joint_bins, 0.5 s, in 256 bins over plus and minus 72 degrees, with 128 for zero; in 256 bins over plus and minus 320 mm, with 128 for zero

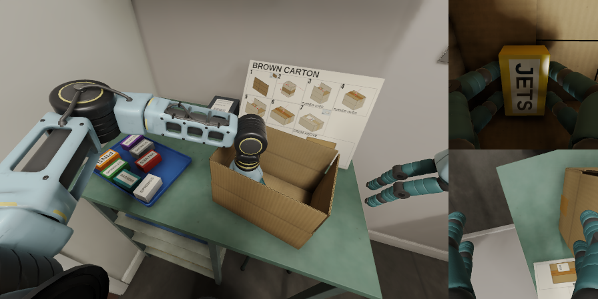R joints 94 62 -61 124 110 -115 -10, 354 -230 239, 0 0 -100, 23 97 0, 112, tips 18 -66 131, 19 66 131, -19 66 131, -19 -66 131. L joints 96 30 -103 107 92 -79 153, 420 63 41, 0 0 -100, -23 -97 0, 40, tips 19 29 131, 19 -27 131, -19 -27 131, -19 30 131. Torso joints 661. Base. Head 18 46. Camera 131 24 513, 66 22 -72, 31 -95 0

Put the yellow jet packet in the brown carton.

128 128 128 128 128 128 128 255 128 128 128 128 128 128 128 128 128 128 128 128 128 128 128 128 128 128 128 58 128 128 128 128 128 128 128 128 128 128 128 128 128 128 128 128 128 128
